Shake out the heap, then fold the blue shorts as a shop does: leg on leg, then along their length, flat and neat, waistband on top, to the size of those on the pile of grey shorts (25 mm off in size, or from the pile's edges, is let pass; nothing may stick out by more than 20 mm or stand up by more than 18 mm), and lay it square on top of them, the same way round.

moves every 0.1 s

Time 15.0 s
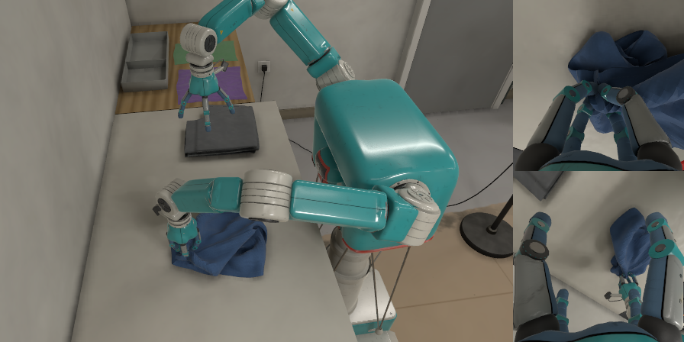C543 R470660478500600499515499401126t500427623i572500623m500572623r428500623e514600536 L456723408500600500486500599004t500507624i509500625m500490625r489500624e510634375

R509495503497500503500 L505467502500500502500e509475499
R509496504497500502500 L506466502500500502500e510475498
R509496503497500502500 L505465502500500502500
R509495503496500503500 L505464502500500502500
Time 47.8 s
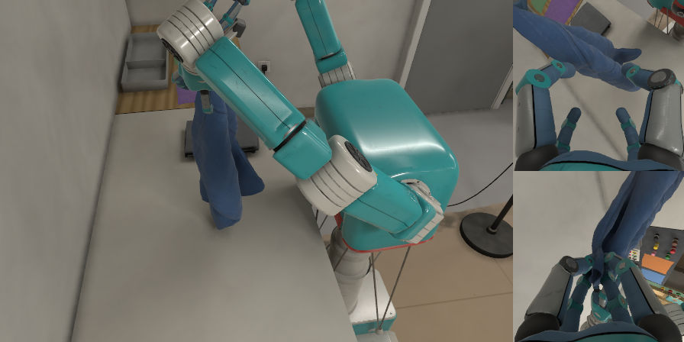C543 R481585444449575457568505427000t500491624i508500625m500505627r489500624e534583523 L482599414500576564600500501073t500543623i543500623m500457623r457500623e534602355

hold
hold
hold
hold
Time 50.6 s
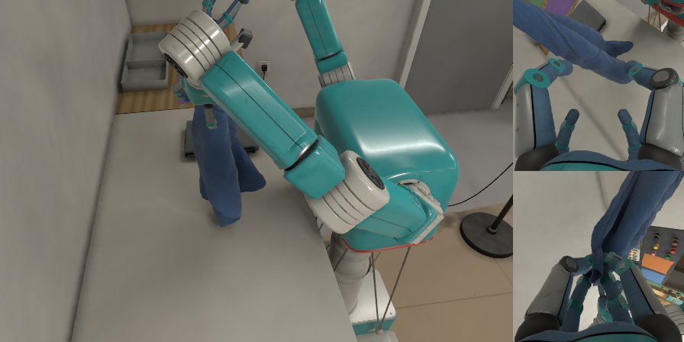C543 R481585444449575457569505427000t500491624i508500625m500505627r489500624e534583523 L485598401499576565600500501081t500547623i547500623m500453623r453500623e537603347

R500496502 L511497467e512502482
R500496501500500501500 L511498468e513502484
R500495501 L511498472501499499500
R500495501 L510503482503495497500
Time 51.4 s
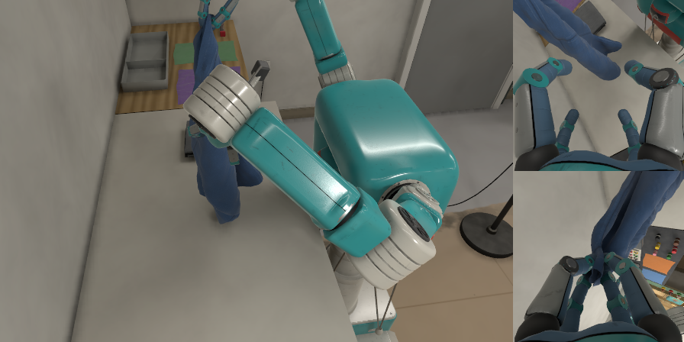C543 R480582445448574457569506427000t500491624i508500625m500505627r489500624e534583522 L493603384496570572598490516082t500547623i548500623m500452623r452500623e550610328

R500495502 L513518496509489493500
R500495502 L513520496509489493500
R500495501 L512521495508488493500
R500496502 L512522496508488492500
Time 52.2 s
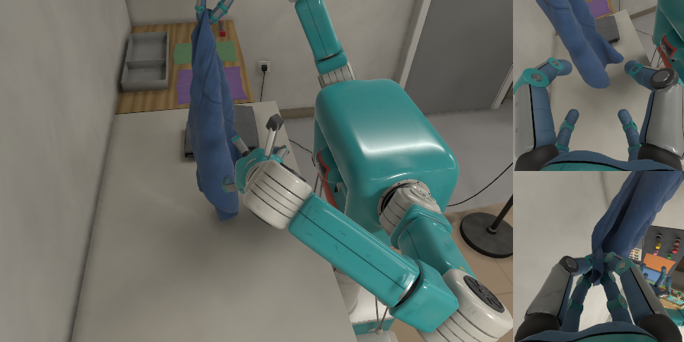C543 R478580446448574457569506427000t500491624i508500625m500505627r489500624e534584520 L503623381482552583583463541082t500547623i548500623m500452623r452500623e573624310

R500496501 L512526497508489493500
R499495501 L512526498507490493500
R500495501 L512526499507490494500
R500496501 L512526499507490494500
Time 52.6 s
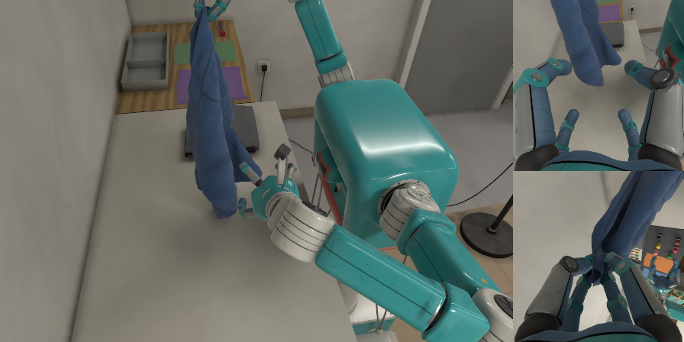C543 R478579447449574457568506427000t500491624i508500625m500505627r489500624e534584519 L507635380473545585572450549082t500547623i548500623m500452623r452500623e585630307

R500496502 L512526499507490494500
R500496502 L512525499506491494500
R500496501 L511525499506491495500
R500496501 L511525499506492495500
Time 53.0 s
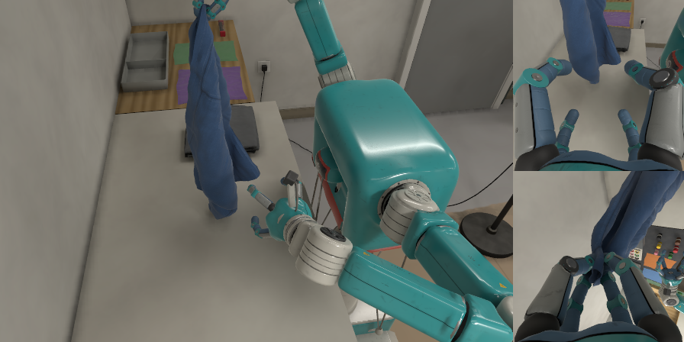C543 R477578447448574457569506427000t500491624i508500625m500505627r489500624e533584519 L512646380465539585560439552082t500547623i548500623m500452623r452500623e597634306

L510522499505493495500
L506513500503495497500e511508500
Le504505499
hold
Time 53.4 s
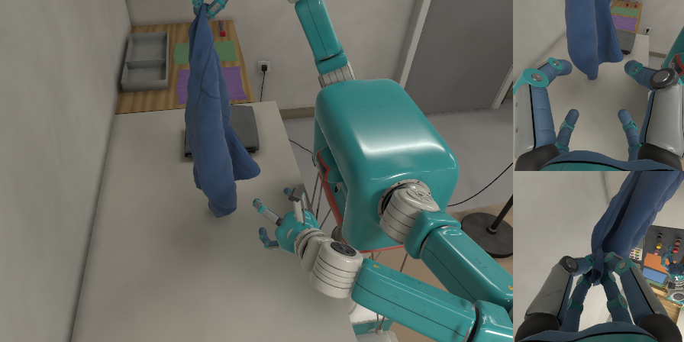C543 R477578447448574457569506427000t500491624i508500625m500505627r489500624e533583519 L514652379460536584553434553082t500547623i548500623m500452623r452500623e602637307

hold
hold
R501497500
hold
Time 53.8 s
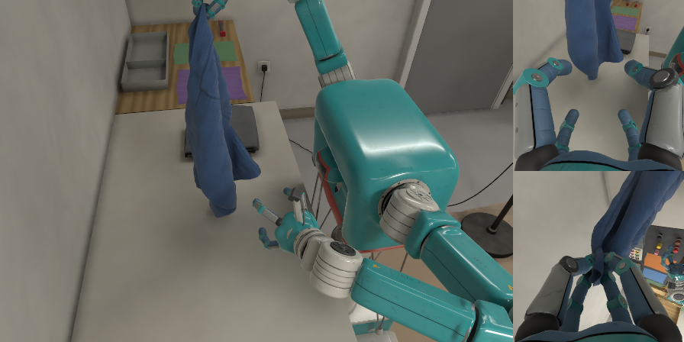C543 R477578447448574457568506427000t500491624i508500625m500505627r489500624e533583519 L514653379460536584553434553082t500547623i548500623m500452623r452500623e602637307

hold
hold
hold
hold
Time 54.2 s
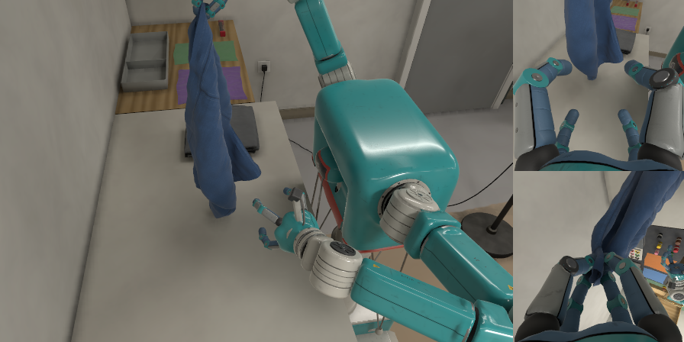C543 R477578447448574457568506427000t500491624i508500625m500505627r489500624e533583519 L514653379460536584553434553082t500547623i548500623m500452623r452500623e602637307

hold
hold
R501498501502496501500 L500499500
R501498501504492503500 L499499500501501500500
R500499500506491504500 L498498501
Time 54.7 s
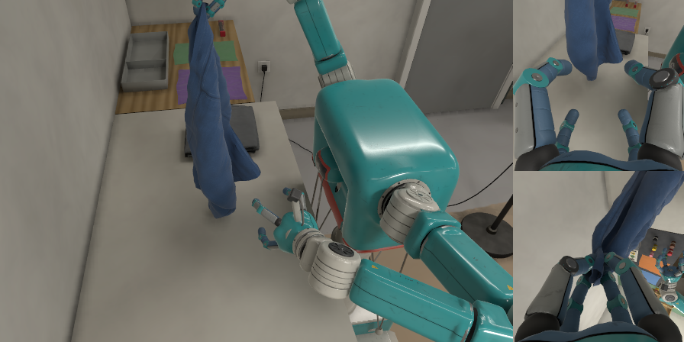C543 R477578447450575456573510433000t500491624i508500625m500505627r489500624e533584519 L514653380461536585553434552082t500547623i548500623m500452623r452500623e601637306

R501499500506491505500 L497498501501501501500
R502498500506491505500 L497498500502501501500
R501498501506491505500 L498498501
R500498500507490505500 L498499501501501501500
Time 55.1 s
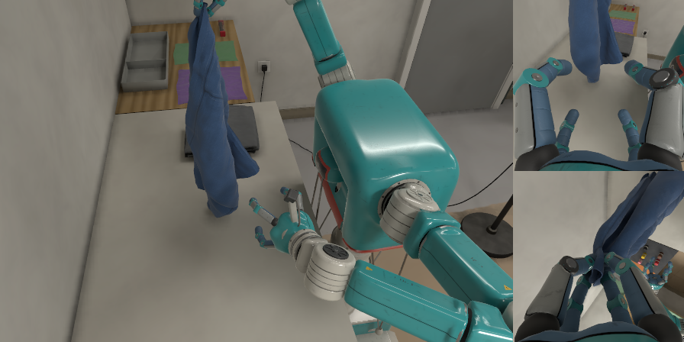C543 R477578447450575457581522445000t500491624i508500625m500505627r489500624e532584518 L512652380462534586555433550082t500547623i548500623m500452623r452500623e600636306

R500498500507490505500 L497499501501501501500
R501498500507490505500 L497498501502501501500
R501499500507490505500 L498498501
R501499500507489505500r539500463 L498498501502501500500
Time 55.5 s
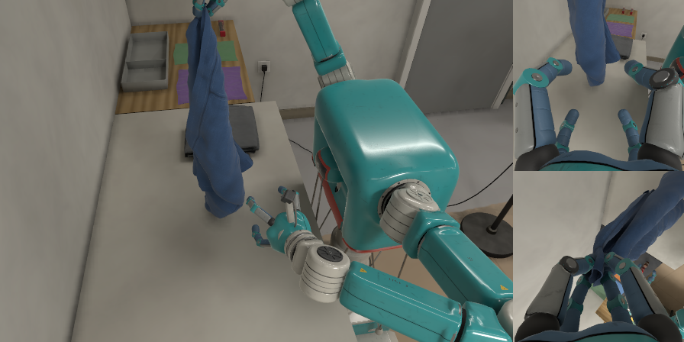C543 R477578447451576457586533461000t500491624i508500625m500505627r490500624e531585517 L511652380463531587556433548082t500547623i548500623m500452623r452500623e598636306

R501498500508489505500 L497499501
R501498500508489505500 L497499501501501501500
R501498500508489506500 L497498501502501501500
R501498501508488506500 L497498501502501501500
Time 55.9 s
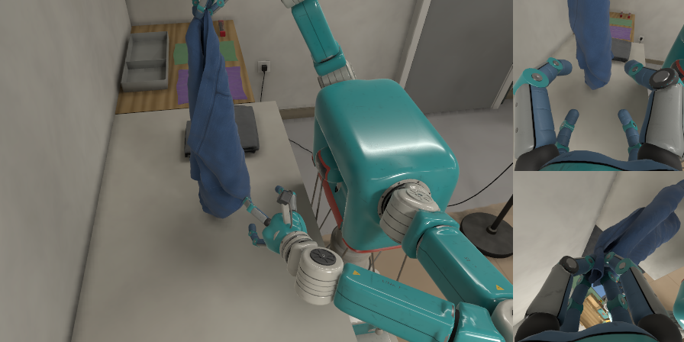C543 R477578447452577459588544480000t500491624i508500625m500505627r490500624e530585515 L509652381464529589557432545082t500547623i548500623m500452623r452500623e596635306

R501498500508488505500 L497498501
R501499500508488505500 L497498501501501501500
R501499500508488506500 L497498501502501501500
R501498501508488506500 L497499501502501501500
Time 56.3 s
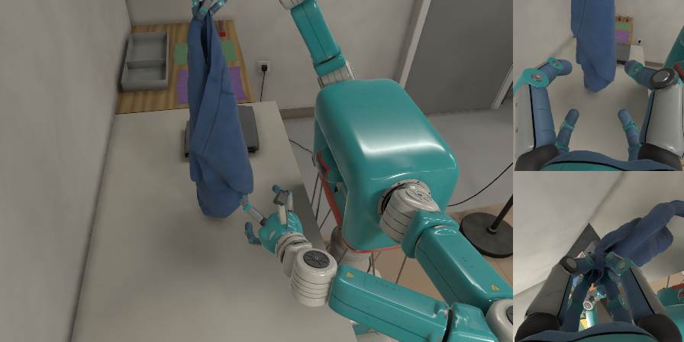C543 R477578447453579459586552502000t500491624i508500625m500505627r490500624e529585514 L508651381465526590559432543082t500547623i548500623m500452623r452500623e593635306

R501498500508488506500 L497499501502501500500
R501498500508488506500 L497498501502501500500
R501498500508488506500 L497498501502501501500
R501498500508488506500 L497498501
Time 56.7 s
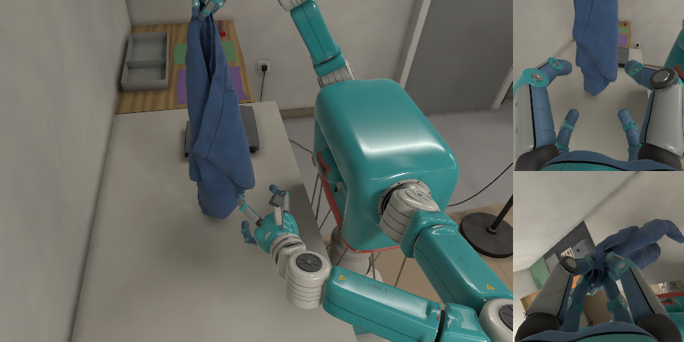C543 R476578447454579461579557523000t500491624i508500625m500505627r490500624e529586513 L506651382466523591560431540082t500547623i548500623m500452623r452500623e591634306

R501498500509488506500 L497498501501501501500
R501498500509488506500 L497498501502501501500
R501499500508488506500 L496498501502501501500
R501499501508488505500 L496498501502501501500
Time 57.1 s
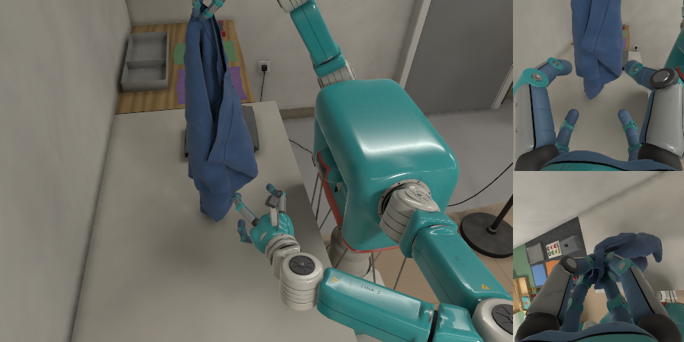C543 R476579447454580462567559544000t500491624i508500625m500505627r490500624e529586511 L504651382467521592561431538082t500547623i548500623m500452623r452500623e589634305

R500498501508488505500 L497498501
R501498500508489506500 L498499501501501500500
R501499499508489506500 L497499501502501501500
R501498500508489505500 L497498502502501501500
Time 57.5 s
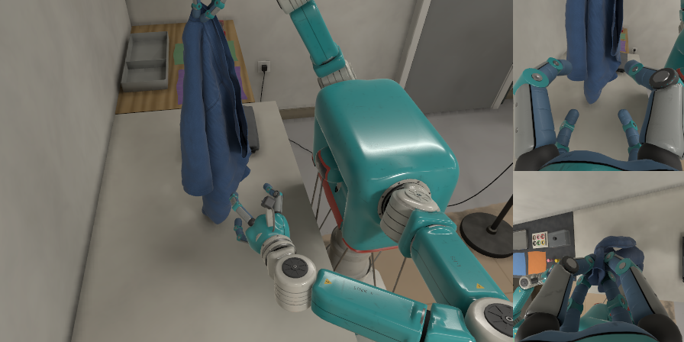C543 R476579447454581464554558561000t500491624i509500625m500505627r490500624e528586510 L503651382468518593563430535082t500547623i548500623m500452623r452500623e586633305

R501498500507489505500 L497498501
R501498500507489505500 L497498501501501500500
R501498501507489505500 L498498501502502501500
R501499501507489505500 L498498501
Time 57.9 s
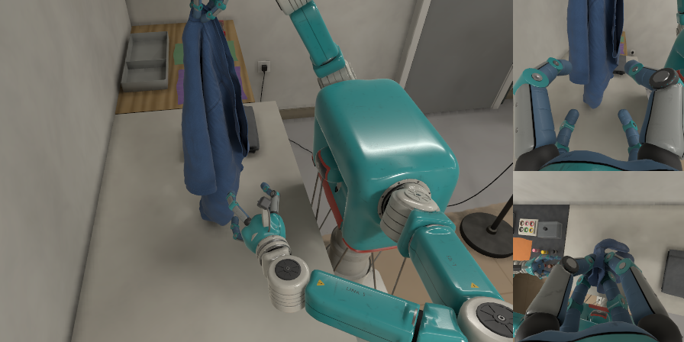C543 R476579447454581465538554575000t500491624i509500625m500505627r490500624e528587508 L501650383470516594564430532082t500547623i548500623m500452623r452500623e584633306

R501499500507490505500 L497499501502501500500
R501498500507491505500 L497498501
R501498500507491505500 L498498501501500501500
R502498500507490505500 L498498501501501501500
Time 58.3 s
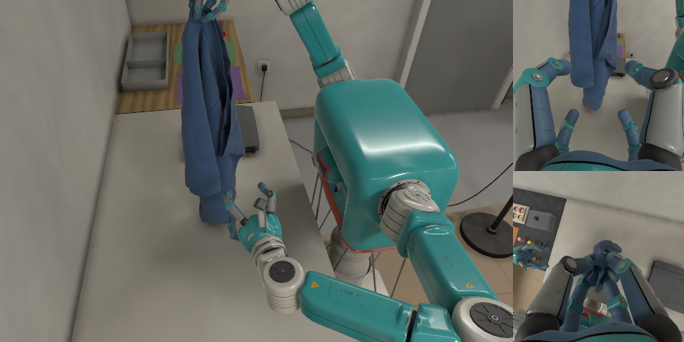C543 R476579447452582467523548585000t500491624i509500625m500505627r490500624e528587508 L500650383471514595565430530082t500547623i548500623m500452623r452500623e582633306

R502498500506490504500 L498499501501501501500
R501498500506491504500 L498499501501501501500
R501499500505493504500 L499498501
R502498500503496503500 L500498500501500500500
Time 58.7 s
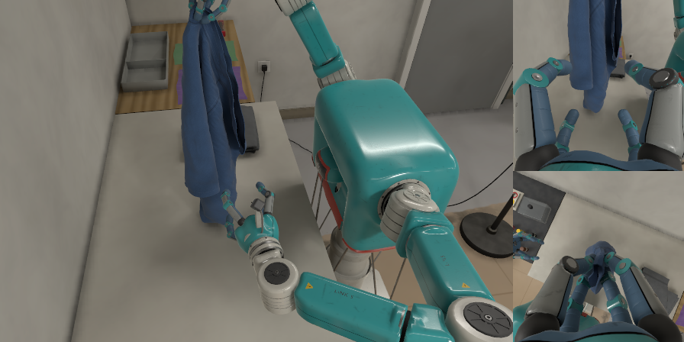C543 R476579447452581468510542590000t500491624i509500625m500505627r490500624e528587508 L499650384472513595565430529082t500547623i548500623m500452623r452500623e580633306

R501498501501498501500
hold
hold
hold
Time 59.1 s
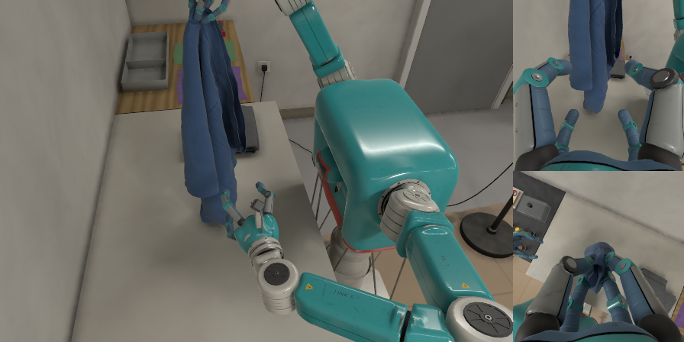C543 R476579447452581467509542591000t500491624i509500625m500505627r490500624e528587508 L499650383472512595565430528082t500547623i548500623m500452623r452500623e580633306

hold
hold
hold
hold
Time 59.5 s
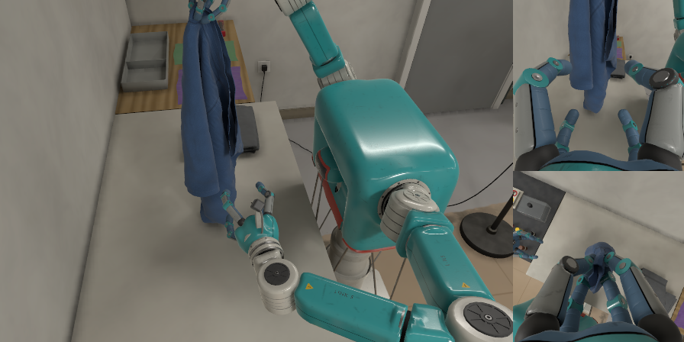C543 R476579447452581467509542590000t500491624i509500625m500505627r490500624e528587508 L499650383472512595565430528082t500547623i548500623m500452623r452500623e580633306

hold
hold
hold
hold
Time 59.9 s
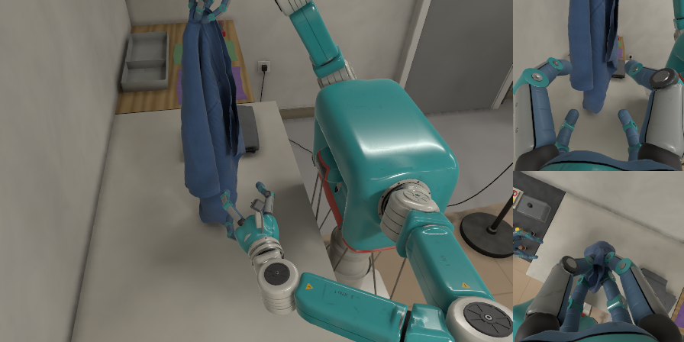C543 R476579447452581467509542590000t500491624i509500625m500505627r490500624e528587508 L499650383472512595565430528082t500547623i548500623m500452623r452500623e580633306

hold
hold
hold
hold
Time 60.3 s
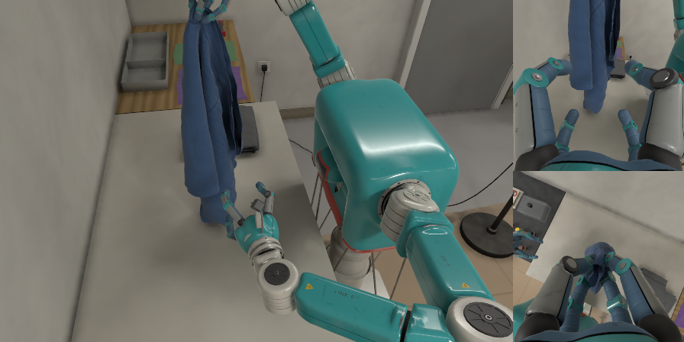C543 R476579447452581467509542590000t500491624i509500625m500505627r490500624e528587508 L499650383472512595565430528082t500547623i548500623m500452623r452500623e580633306

hold
hold
hold
hold
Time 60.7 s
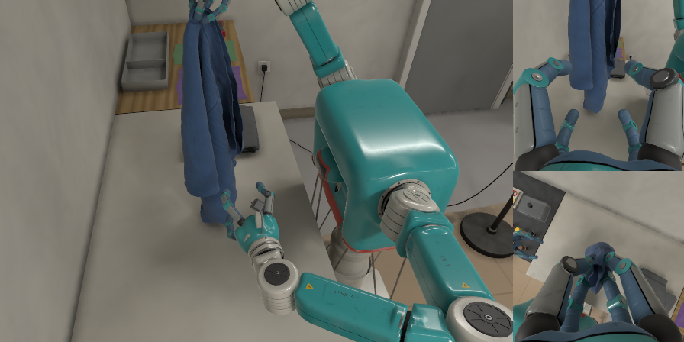C543 R476579447452581467509542590000t500491624i509500625m500505627r490500624e528587508 L499650383472512595565430528082t500547623i548500623m500452623r452500623e580633306

hold
hold
hold
hold
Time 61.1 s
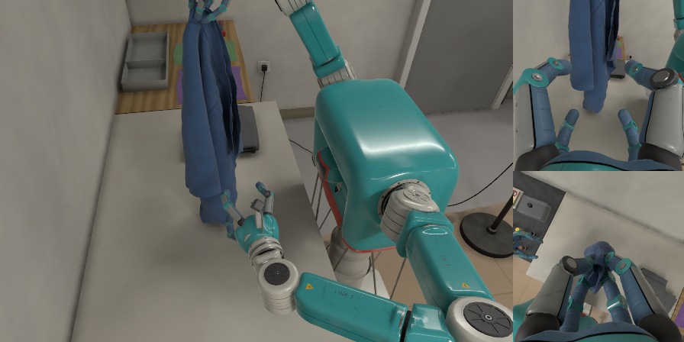C543 R476579447452581467509542590000t500491624i509500625m500505627r490500624e528587508 L499650383472512595565430528082t500547623i548500623m500452623r452500623e580633306

hold
hold
hold
hold
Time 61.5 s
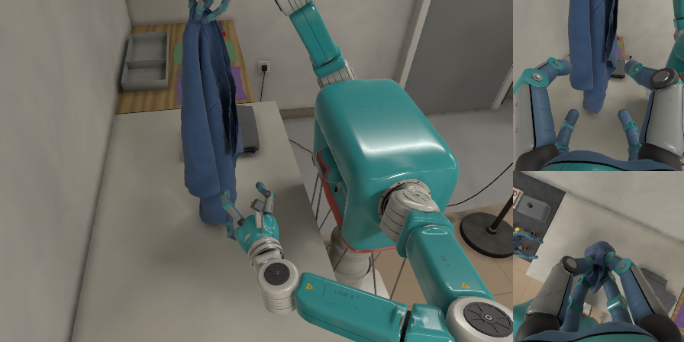C543 R476579447452581467509542590000t500491624i509500625m500505627r490500624e528587508 L499650383472512595565430528082t500547623i548500623m500452623r452500623e580633306

hold
hold
hold
hold
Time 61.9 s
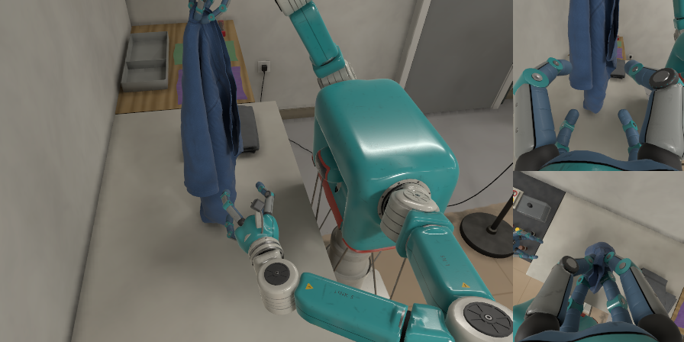C543 R476579447452581467509542590000t500491624i509500625m500505627r490500624e528587508 L499650383472512595565430528082t500547623i548500623m500452623r452500623e580633306

hold
hold
hold
hold
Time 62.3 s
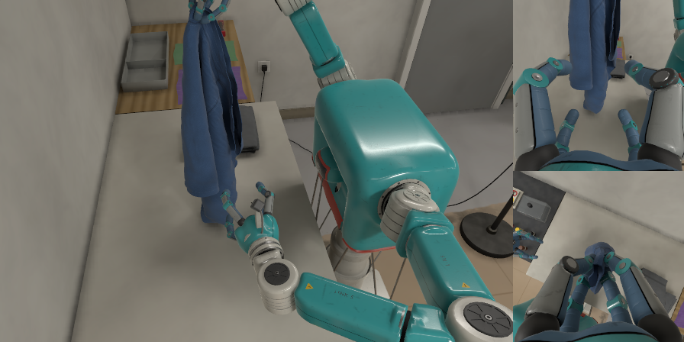C543 R476579447452581467509542590000t500491624i509500625m500505627r490500624e528587508 L499650383472512595565430528082t500547623i548500623m500452623r452500623e580633306

hold
hold
hold
hold
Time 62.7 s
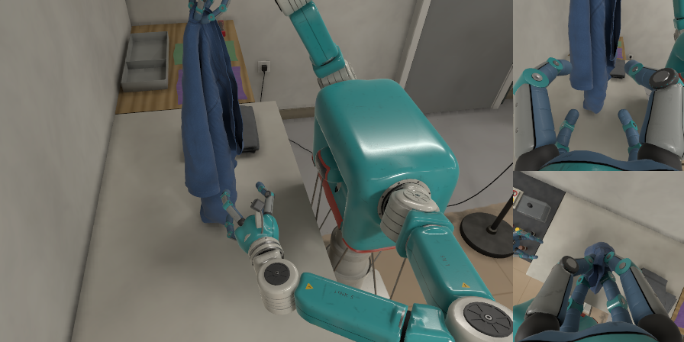C543 R476579447452581467509542590000t500491624i509500625m500505627r490500624e528587508 L499650383472512595565430528082t500547623i548500623m500452623r452500623e580633306

hold
hold
hold
hold
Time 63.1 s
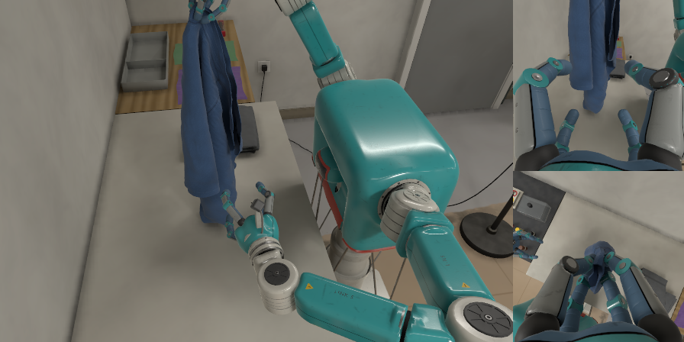C543 R476579447452581467509542590000t500491624i509500625m500505627r490500624e528587508 L499650383472512595565430528082t500547623i548500623m500452623r452500623e580633306

hold
hold
hold
hold
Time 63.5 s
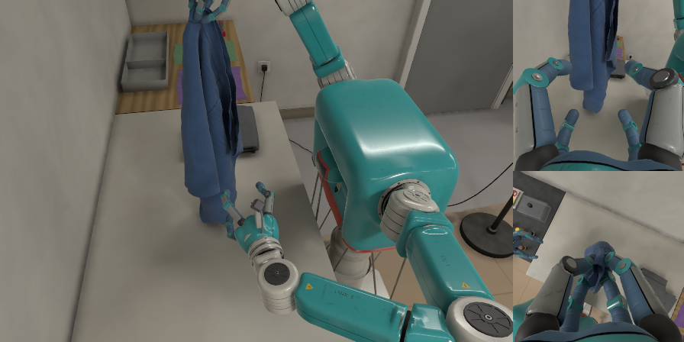C543 R476579447452581467509542590000t500491624i509500625m500505627r490500624e528587508 L499650383472512595565430528082t500547623i548500623m500452623r452500623e580633306

hold
hold
hold
hold
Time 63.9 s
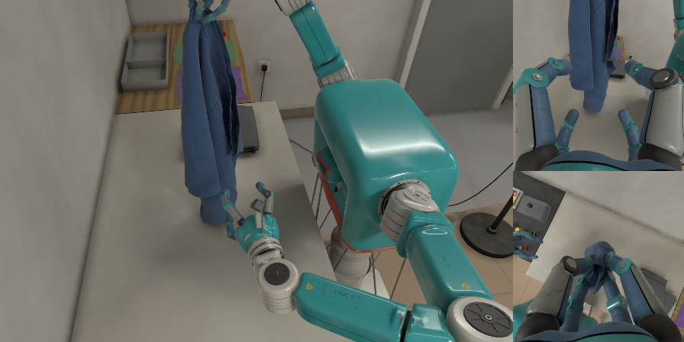C543 R476579447452581467509542590000t500491624i509500625m500505627r490500624e528587508 L499650383472512595565430528082t500547623i548500623m500452623r452500623e580633306

hold
hold
hold
hold
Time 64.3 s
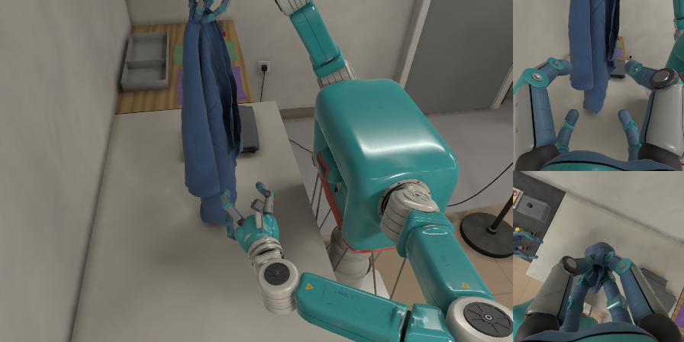C543 R476579447452581467509542590000t500491624i509500625m500505627r490500624e528587508 L499650383472512595565430528082t500547623i548500623m500452623r452500623e580633306

hold
hold
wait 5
L500500509500501500500t500493500i492500500m500507500r507500500
L499502518t500488500i488500500m500512500r512500500
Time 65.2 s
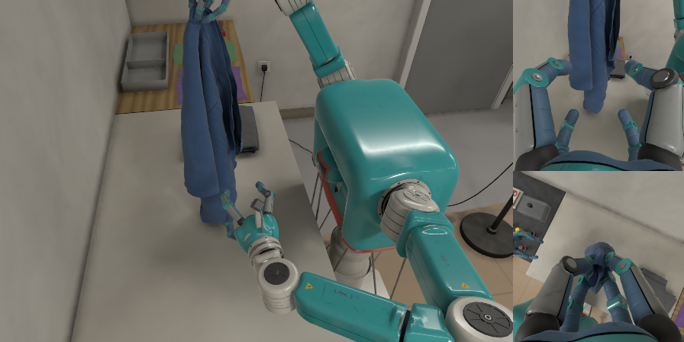C543 R476579447452581467509542590000t500491624i509500625m500505627r490500624e528587508 L499650385472512595565430528080t500546624i547500623m500453623r453500623e579633306

L499503523500501500500t500488500i488500500r512500500
L499502523500501500500t500497499i495500499m500504499r505500499
L499502524500501500500t500487496i480500495m500519495r519500495
L499503526500501500500t500497499i497500499m500504499r504500499
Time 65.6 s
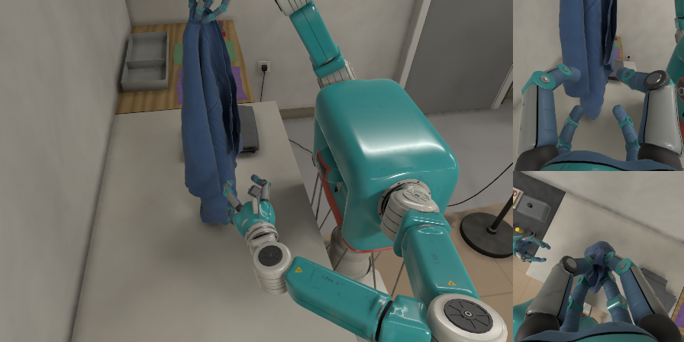C543 R476579447452581467509542590000t500491624i509500625m500505627r490500624e528587508 L498652395474512596566430527056t500535622i534500622m500465622r466500622e572632307

L499504527500501500500t500486496i483500495m500518495r518500495e479496506
L499504528500501500500t500503502i505500502m500496502r495500502
L499503528500501500500m500495502
L498503527500501500500i509500503
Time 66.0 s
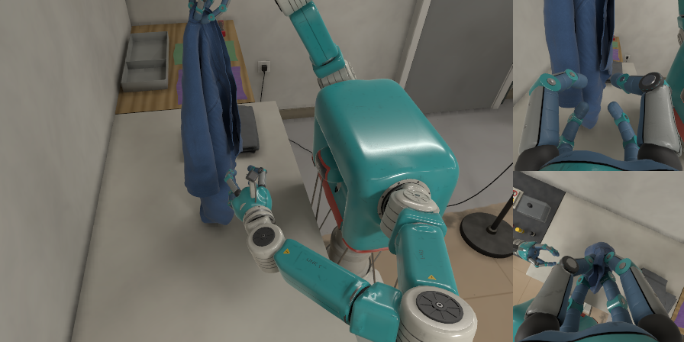C543 R476579447452581467509542590000t500491624i509500625m500505627r490500624e528587508 L497654407475512596566429526045t500530622i529500622m500471622r471500622e563631309

L498504527500502500500
L499504527
L499503525
L499502524500501500500e478512506
